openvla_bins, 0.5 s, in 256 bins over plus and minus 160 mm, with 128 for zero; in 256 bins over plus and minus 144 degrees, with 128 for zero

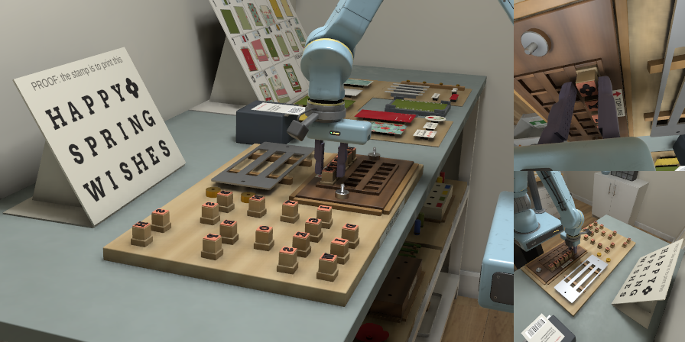R 115 -7 1328, -2 95 30, -93 -13 34, 27. Camera 1287, 2 -95 -31

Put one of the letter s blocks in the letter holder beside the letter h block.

77 127 87 128 129 128 114
